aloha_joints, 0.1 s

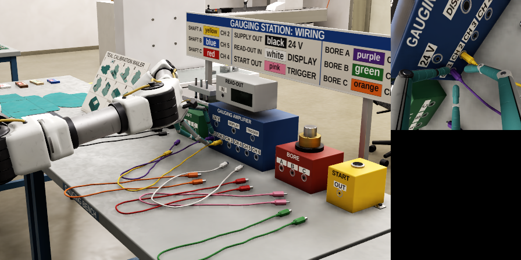R joints 111 -3 -91 69 -126 70 69, 781 231 899, 74 13 -66, -65 -12 -75, 40, tips 0 -21 198, 23 14 199, -27 16 199. Torso joints 186. Base. Camera 43 -1383 1447, 38 88 -28, 92 -40 -1
[1.943, -0.050, -1.595, 1.203, -2.207, 1.220, 1.203, 0.23, 0.000, -0.021, 0.198, 0.023, 0.014, 0.199, -0.027, 0.016, 0.199, 0.186, 0.000, 0.000, 0.000]

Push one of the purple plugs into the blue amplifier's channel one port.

[1.943, -0.051, -1.595, 1.199, -2.207, 1.219, 1.202, 0.26, 0.000, -0.032, 0.200, 0.024, 0.014, 0.199, -0.024, 0.014, 0.199, 0.186, 0.000, 0.000, 0.000]
